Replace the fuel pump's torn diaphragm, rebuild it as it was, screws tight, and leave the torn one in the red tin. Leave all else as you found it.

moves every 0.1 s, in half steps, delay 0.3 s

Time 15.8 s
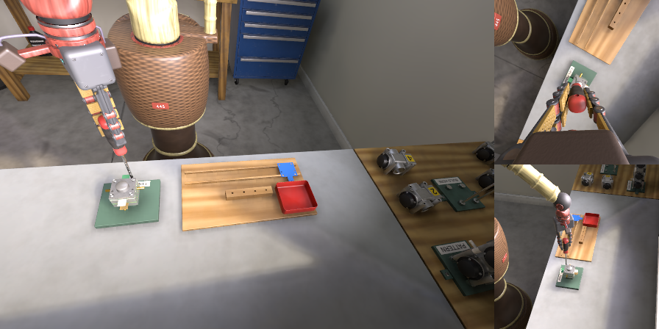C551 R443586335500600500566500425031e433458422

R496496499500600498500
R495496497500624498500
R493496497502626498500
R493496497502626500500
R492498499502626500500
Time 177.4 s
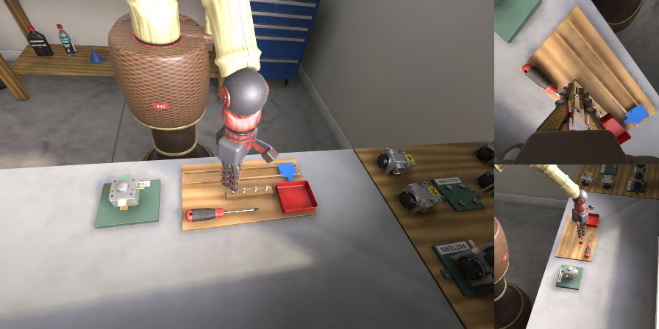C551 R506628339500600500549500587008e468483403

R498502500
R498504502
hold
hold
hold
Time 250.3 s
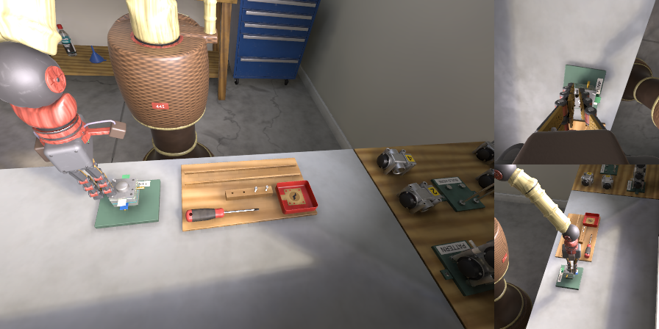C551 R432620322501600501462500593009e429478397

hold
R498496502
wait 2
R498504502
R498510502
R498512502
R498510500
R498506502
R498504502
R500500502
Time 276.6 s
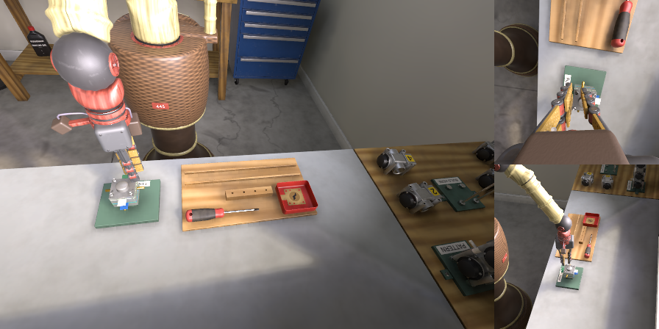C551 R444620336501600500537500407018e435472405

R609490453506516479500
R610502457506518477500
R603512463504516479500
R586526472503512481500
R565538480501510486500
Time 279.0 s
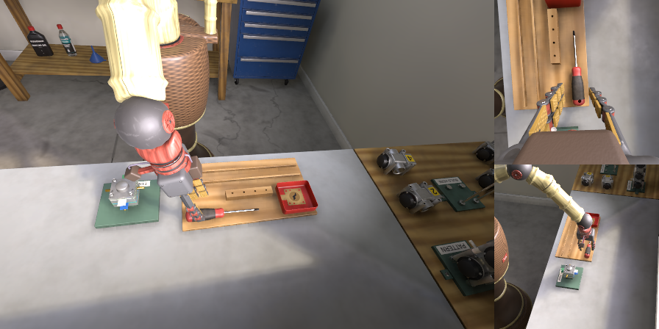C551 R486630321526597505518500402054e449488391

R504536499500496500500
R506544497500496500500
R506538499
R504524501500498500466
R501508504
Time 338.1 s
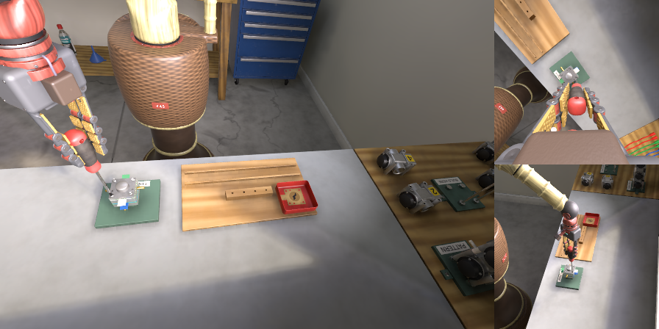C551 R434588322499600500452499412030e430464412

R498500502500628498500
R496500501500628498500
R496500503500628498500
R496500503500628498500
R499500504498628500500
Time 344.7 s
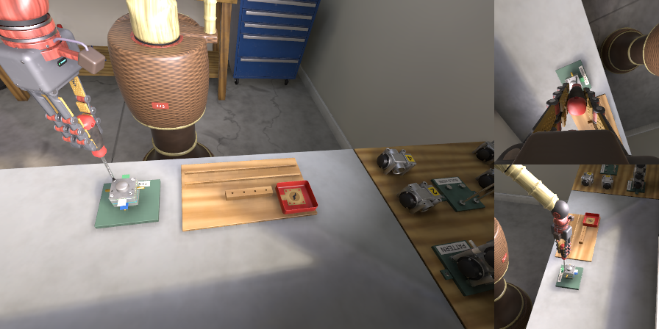C551 R432588333501600500527499596030e429460420

R499488504500524500500
R498486502500456500500
R498490502500404500500
R498496500500378500500
R498498500500374500500
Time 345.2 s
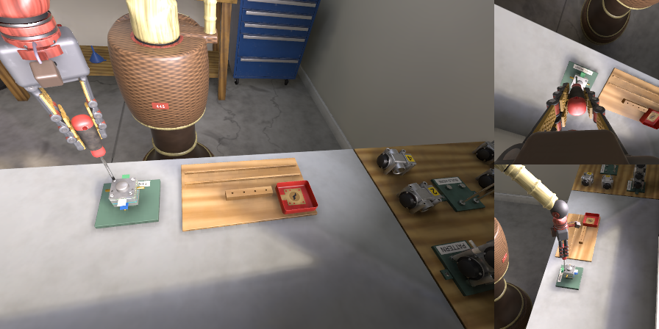C551 R432587333501600500580500560030e429459421

R498496500500374500500
R498496500500374500500
R500496500500374500500
R500496502500374500500
R500496502498374500500
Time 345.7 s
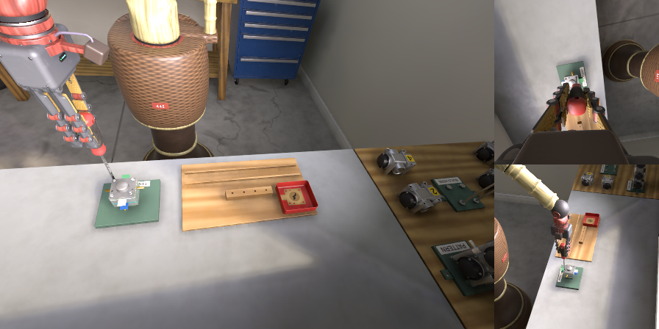C551 R432586333501600501484499599030e429459421

R500496502498374500500
R500496502500374500500
R500496502500372502500
R500496502500372500500
R501496504500374500500
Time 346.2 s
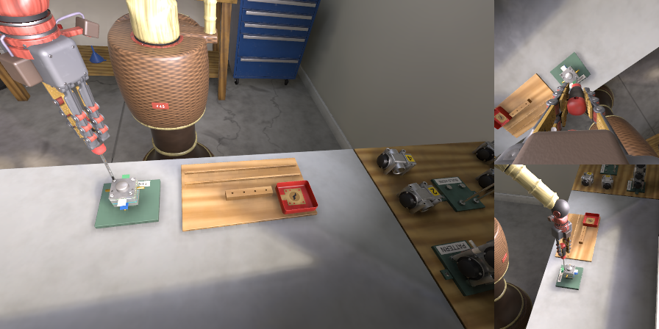C551 R432586333500600500404500530030e429459421

R499496504500374500500
R499496504498372502500
R498498502498372500500
R499498504500374500500
R499498504500374502500
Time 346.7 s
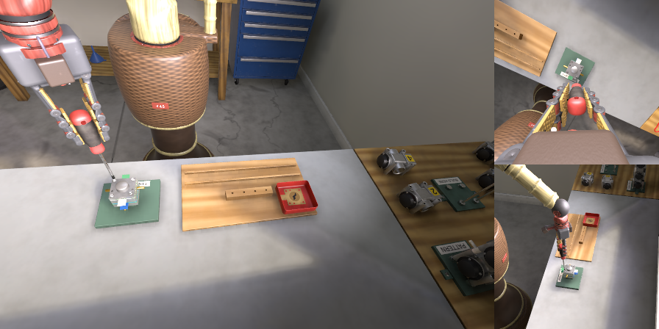C551 R432586333499600500432500427030e429459421

R499496504500374502500
R498496502500372500500
R496496503500382500500
R496496503500422500500
hold
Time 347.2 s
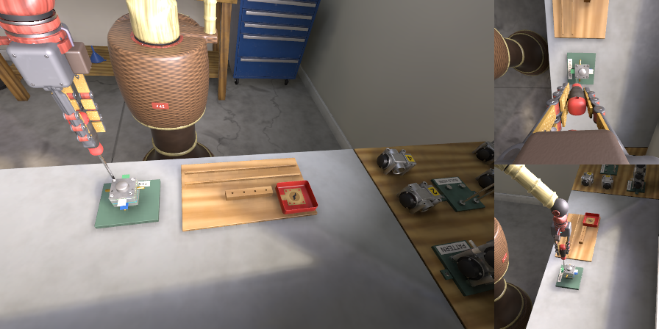C551 R432586333499600499525499403030e429459422

hold
hold
R498504500
R500508500500508500500
R500508502500548500500
R500500502500594498500
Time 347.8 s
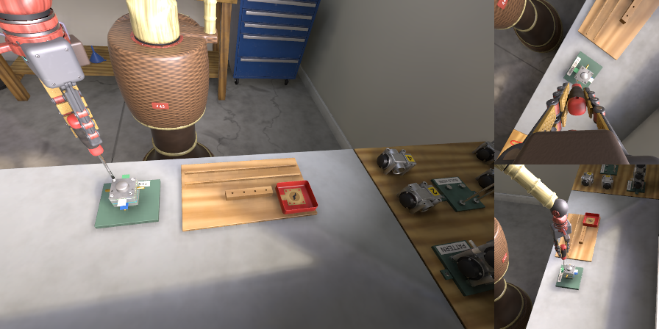C551 R432586333500600499573500432030e429459422

R500500502498620498500
R500500502500626498500
R500500500500628498500
R498500500500628498500
R498500500500626498500
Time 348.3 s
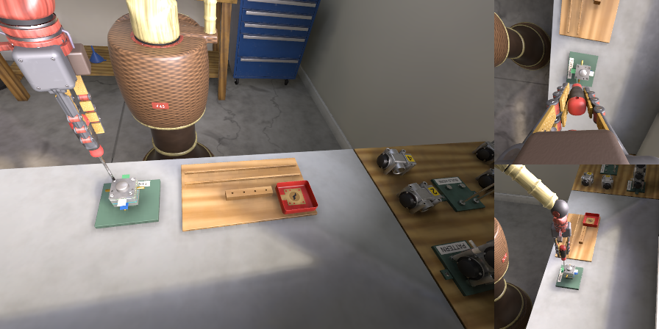C551 R432588333499600499528499404030e429459421

R498500502500626498500
R498500502500626498500
R498500502500628498500
R498500502500628498500
R498500502500628498500
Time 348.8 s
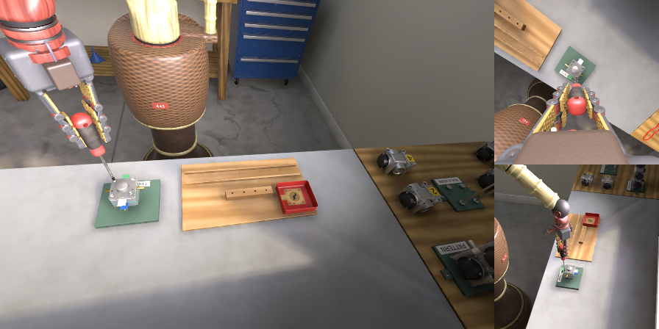C551 R432588333499600500426499433030e430460420

R496500503500626498500
R496500503500626498500
R496500503498626498500
R498500502498628498500
R498500502500628498500
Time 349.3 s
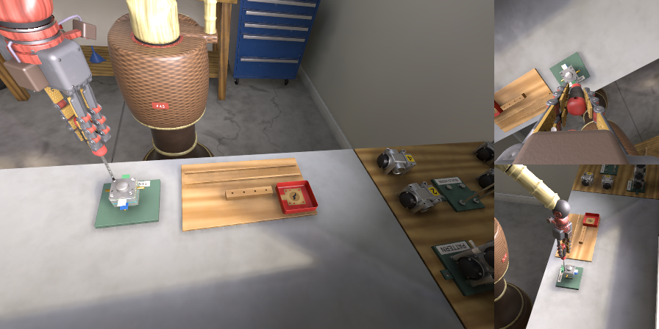C551 R432588333499600501407499538030e429460419

R498500502500626498500
R498500502500626498500
R499500504498628498500
R499500504498628498500
R499498504498618500500
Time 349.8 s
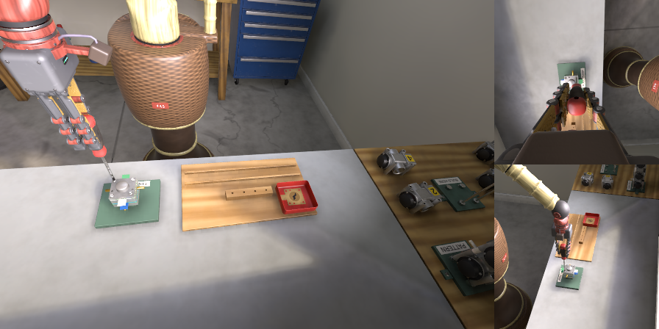C551 R432588333500600501493499600030e429460420

R498494502500576500500
R498488502500524500500
R498486502500456500500
R498490502500404500500
R498496502500378500500
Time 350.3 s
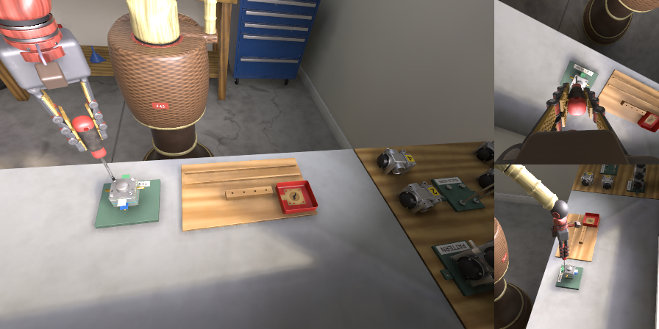C551 R432588333501600500578500563030e429459420

R498496500500374500500
R498496500500374500500
R500496500500374500500
R500496502500374500500
R500496502500374500500
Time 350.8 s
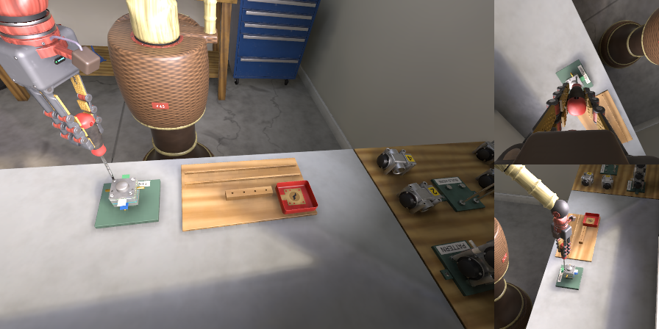C551 R432587333501600500528500596030e429459421

R500496502500374500500
R500496502500374500500
R500496502498374500500
R500496502498372500500
R498496502500372500500
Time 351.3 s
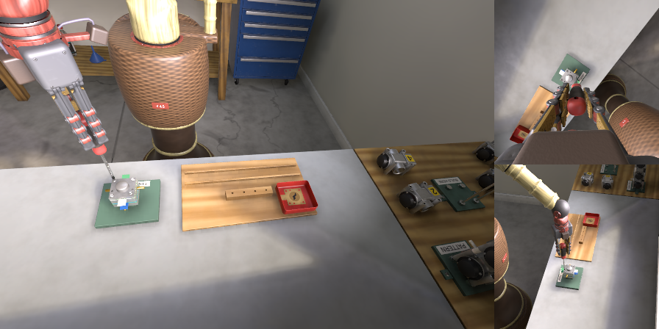C551 R432587333500600501419499559030e429459420

R498498502500374502500
R498498502500374502500
R501496504500374500500
R499496504500372500500
R499496504500372500500
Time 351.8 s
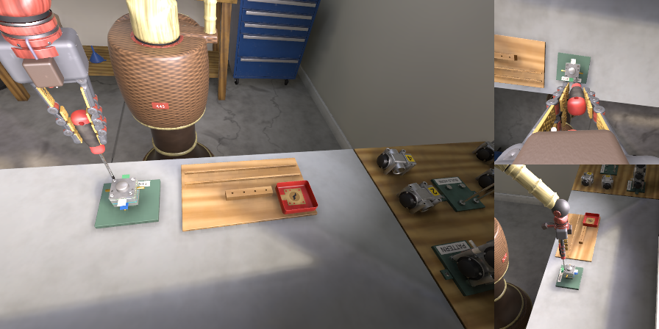C551 R432586333499600500412500453030e429459421

R497498505500374500500
R498496502500374500500
R496496503498374500500
R498496502498380500500
R499496504500422500500
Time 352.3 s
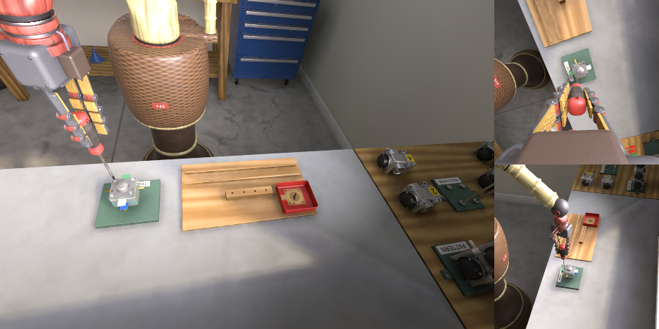C551 R432586333499600500503500400030e429459421

R498496502500468500500
hold
hold
R498504502
R498510502500508500500
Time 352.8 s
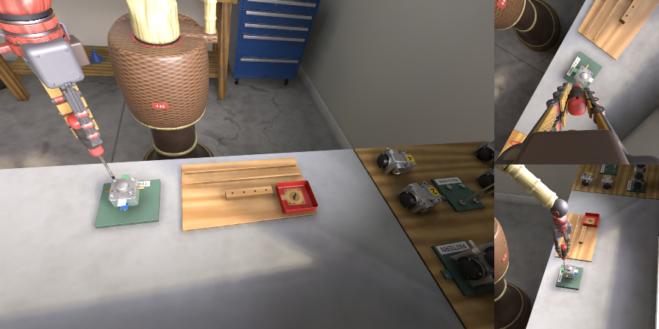C551 R432586333500600499574499432030e429459422

R498508502500550500500
R498502502500596500500
R498502502500622498500
R498502502500626498500
R500502502500628498500
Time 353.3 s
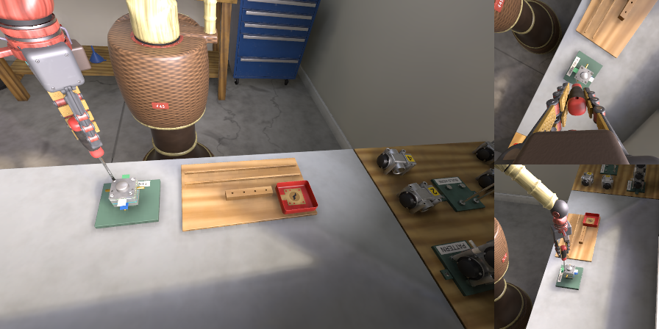C551 R432588333500600499570500429030e429459421

R500502502500628500500
R500502502500628500500
R498502502500628498500
R496502503500628498500
R496502503500628498500
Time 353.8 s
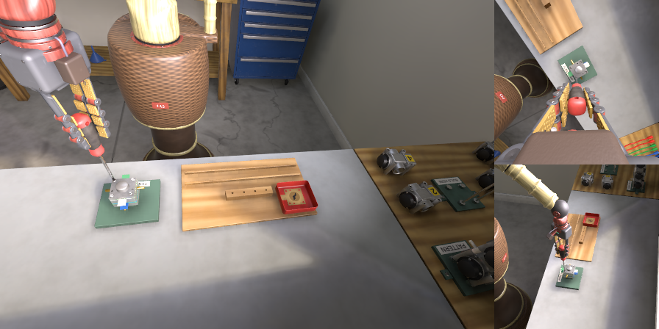C551 R432588333499600500462499407030e430460420

R498502502500628498500
R498502502500628498500
R498502502500628498500
R498502502500628498500
R498502502500628498500
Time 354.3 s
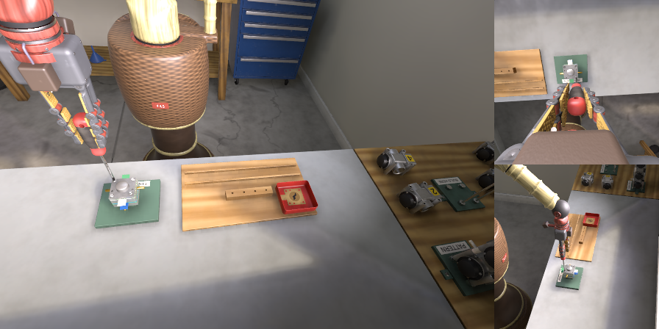C551 R432588333499600501400499493030e429460420

R498502502498628498500
R499502504498628498500
R499502504500628498500
R498502502500630498500
R498502502500630498500
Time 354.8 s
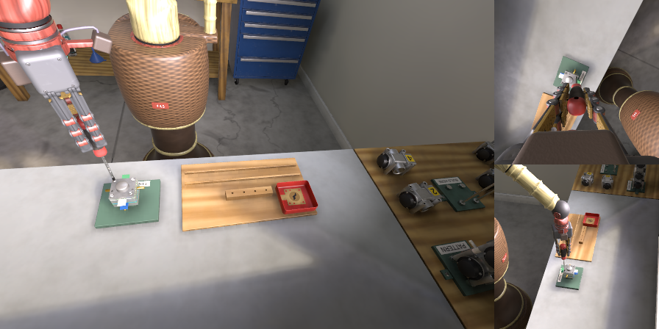C551 R432588333500600501441499581030e429460419

R499502504500628498500
R499500504498620498500
R499494504500578500500
R498488502500524500500
R498488502500458500500
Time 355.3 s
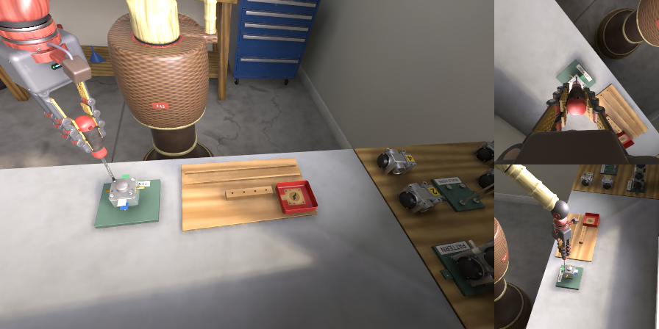C551 R432588333501600500547499588030e429460420

R498492502500406500500
R499496504500380500500
R500496502500374500500
R500496502500374502500
R500496502500374502500
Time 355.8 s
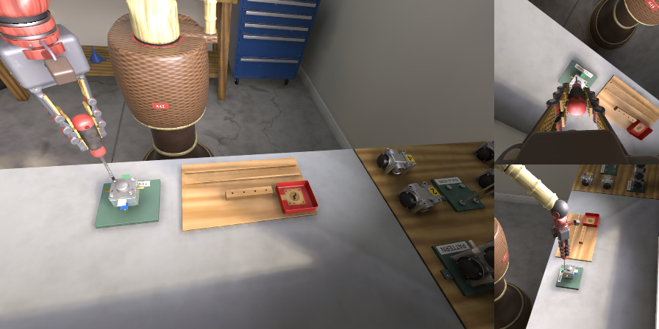C551 R432587333501600500558500581030e429459421

R498496502500374500500
R498496502500372500500
R498496502500372500500
R500496502500374500500
R500496502500374502500
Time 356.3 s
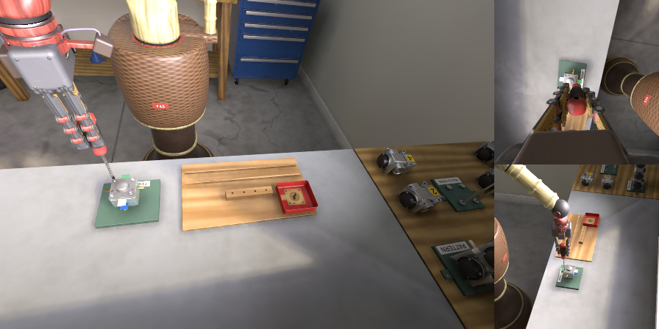C551 R432587333500600501453499588030e429459420

R500496502498374502500
R501498504500372502500
R499498504500372502500
R499498504500374502500
R498496502500374500500
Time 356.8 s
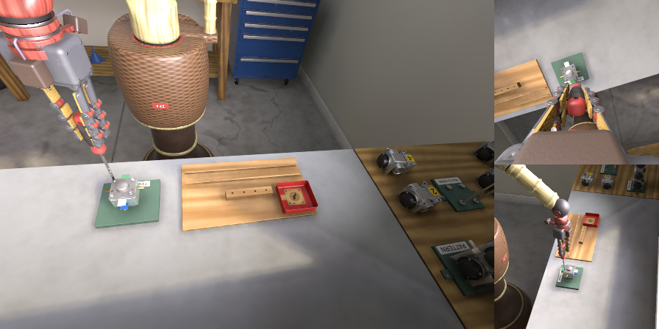C551 R432587333499600501400499507030e430459421

R498496502502374502500
R496496503500374502500
R498496502500372502500
R498496502500372502500
R498496502500374502500
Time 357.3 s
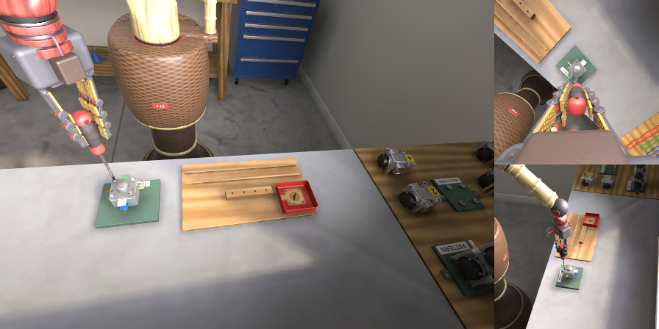C551 R432587333498600499460499408030e430459421

R498496502500382502500
R498496502500422500500
R498496502500468500500
hold
hold
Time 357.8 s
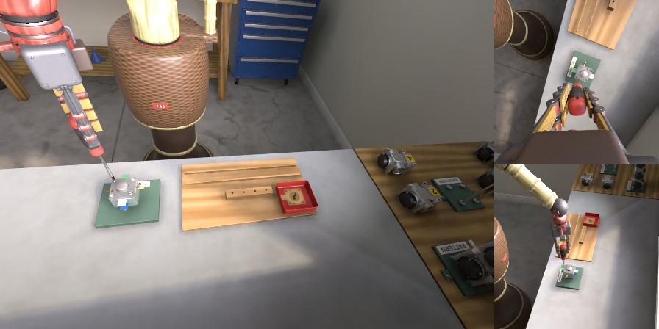C551 R432587334499600498563499423030e430459422

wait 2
R498502502
R498508502500508500500
R500506502500548500500
R500502500500594498500
R500500500500622498500
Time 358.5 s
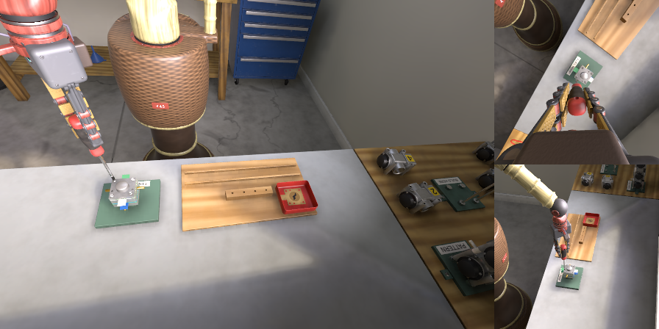C551 R432587334499600498573500432030e429459422

R500500500500626498500
R500500500500626498500
R498500500500628498500
R498500500500628498500
R498500500500628498500
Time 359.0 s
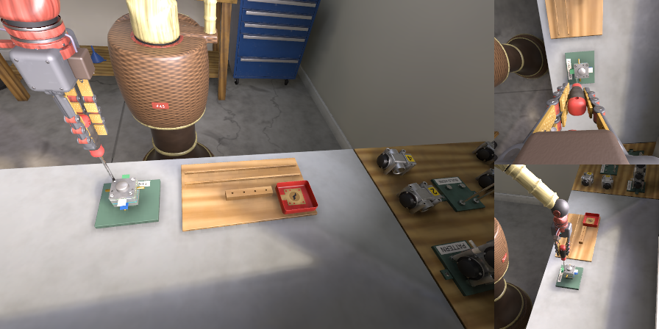C551 R432588333498600499517499401030e430459421

R496500501500628498500
R496500501500628498500
R496500501500628498500
R496500503498626498500
R496500503498626498500
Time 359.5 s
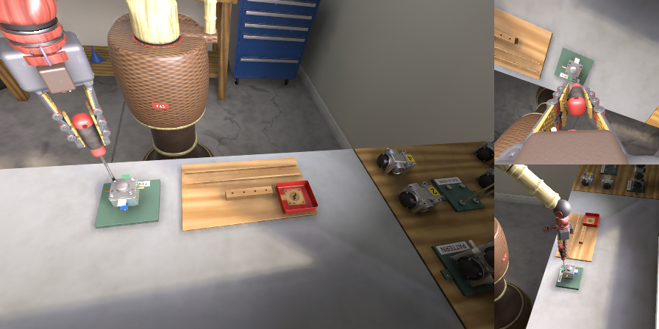C551 R432588333498600502413499451030e430460419

R497500505498628498500
R497500505500628498500
R497500505500628498500
R497500505500626498500
R497500505500626498500
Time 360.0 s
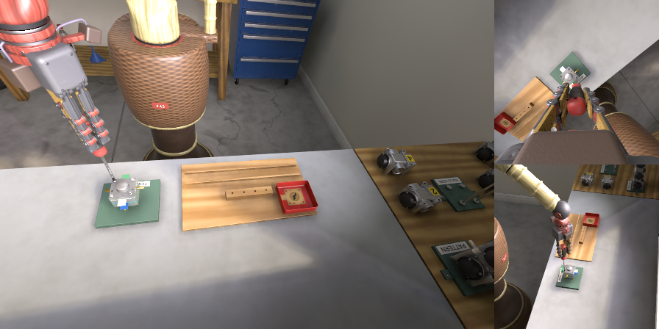C551 R432588333501600502418499557030e429460419

R499500504500628500500
R499500506500628500500
R499500506500628500500
R499500506498618498500
R499494504500578500500
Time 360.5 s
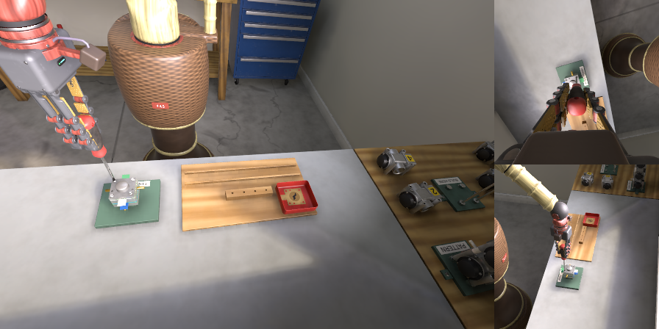C551 R431588333502600500516499599030e428460420

R500488502500524500500
R498486500502456500500
R498490500500404500500
R496496501500378500500
R498498500500374500500
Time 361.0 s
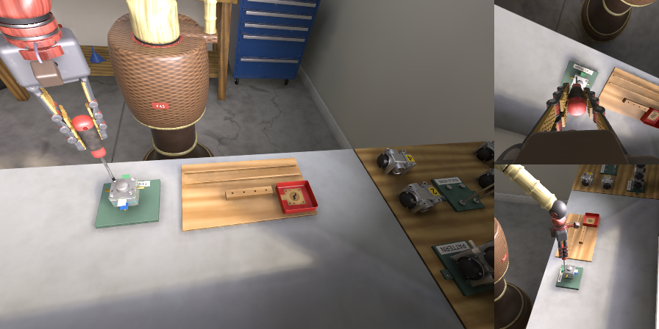C551 R431588334501600498580500559030e429459422

R498496500500374500500
R500496500500374500500
R500496500498374500500
R500496500498374500500
R500496500500374500500
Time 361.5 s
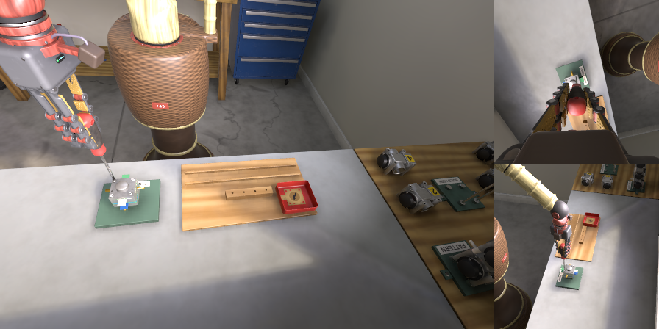C551 R431587333502600500506499600030e428459420

R500496500500374502500
R502496502500372502500
R502496502500372500500
R503496504500374500500
R501496504500374500500
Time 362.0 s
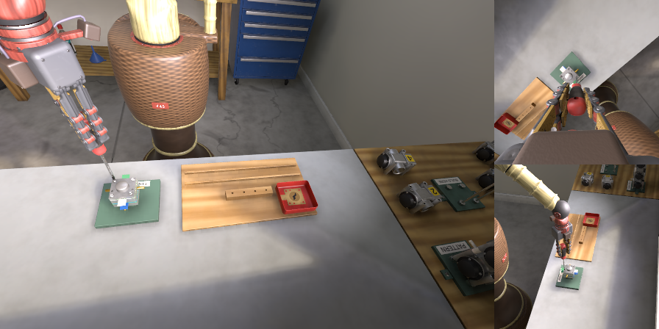C551 R432587333501600502408500540030e429460419

R501496504500374500500
R499496504500372500500
R499498504498372500500
R499496504498374500500
R499496504500374500500
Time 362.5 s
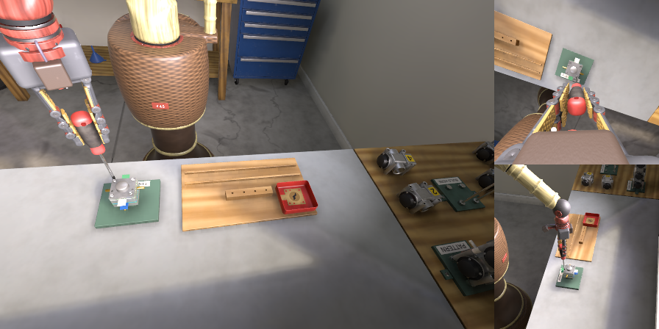C551 R432587333499600502417500444030e430460420

R499496504500374502500
R497498505500374502500
R497498505500382500500
R497496505500422500500
R498496502
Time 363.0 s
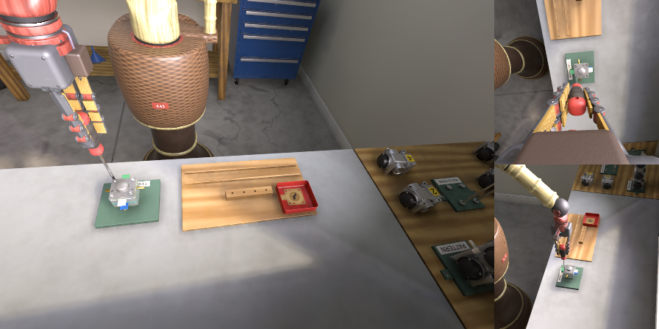C551 R432587333498600499525500403030e430459421

R500496502500494500500
hold
R498496500
hold
R498502502
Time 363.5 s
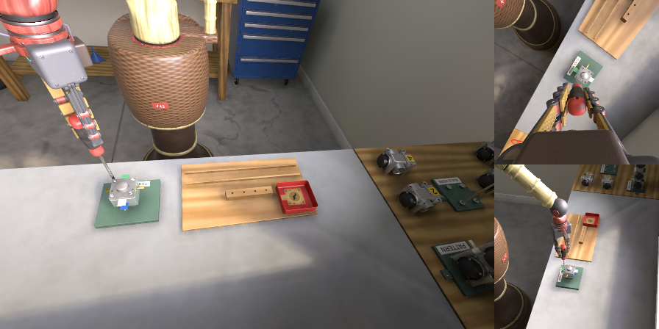C551 R432587334499600498573500432030e430459422

R500508502498508500500
R500508502500548500500
R502502500500594498500
R500500500500620498500
R500500500500626498500
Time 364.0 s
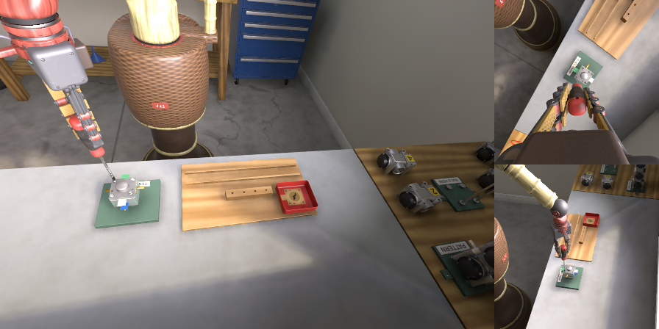C551 R432588334499600499573500432030e430459422

R500500500500628498500
R500500498500628498500
R498500498499628496500
R496500501497628496500
R496500501498628498500
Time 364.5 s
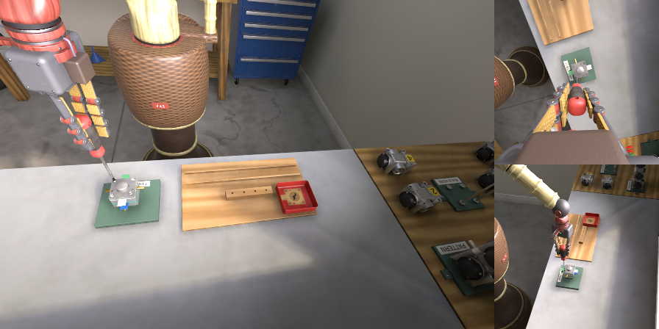C551 R433588333497600500484500401030e430460420

R496500501498628498500
R496500501500628498500
R496500501500628498500
R496500503498628498500
R497500505498628498500
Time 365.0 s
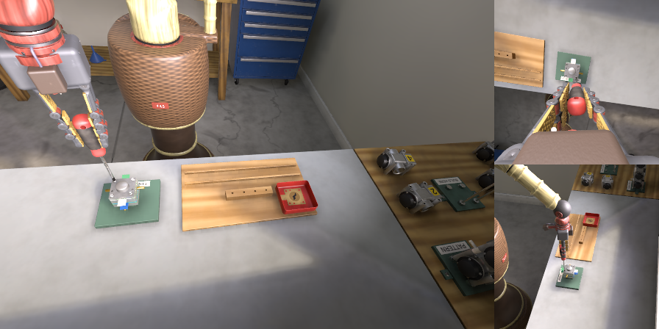C551 R432588332499600502404499472030e430461418

R497500507498628498500
R497500505500626498500
R497500505500626498500
R497500505500628498500
R499500506498628498500
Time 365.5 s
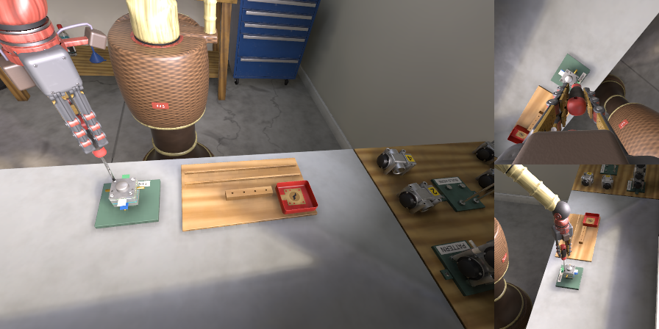C551 R431588332501600502433499574030e429460419

R501500506498628498500
R501500506498628498500
R501500504500618498500
R501494504500578498500
R500488502500524500500
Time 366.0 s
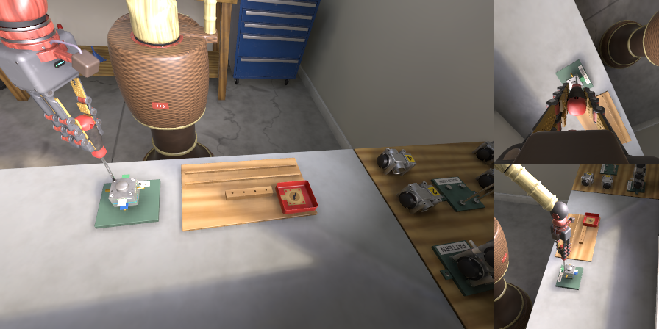C551 R431588333502600500537500593030e428460420

R498482502500456500500
R496478501500404500500
R496482501500378500500
R498484498500374500500
R503490495500374500500
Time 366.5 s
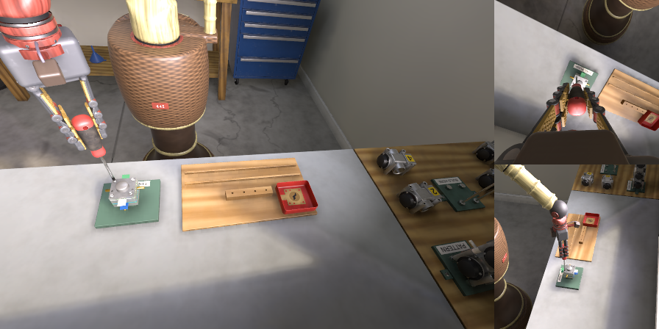C551 R432587333501600499573500568030e429459422

R509492492500374500500
R514496489500374500500
R518496487500374500500
R524496485500374500500
R526496485498372500500
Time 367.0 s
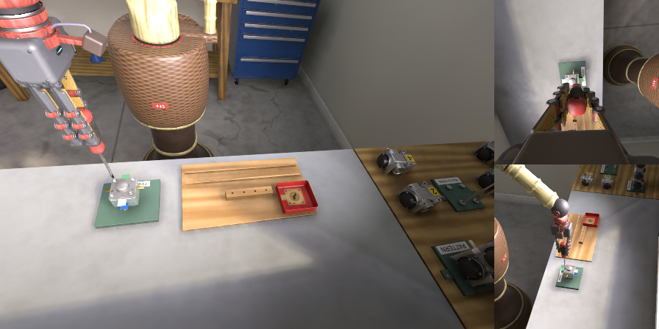C551 R432584332502600501484500599030e429459421

R526496485498372500500
R526496487500374500500
R526496487500374500500
R524498487500374500500
R521498490498374500500
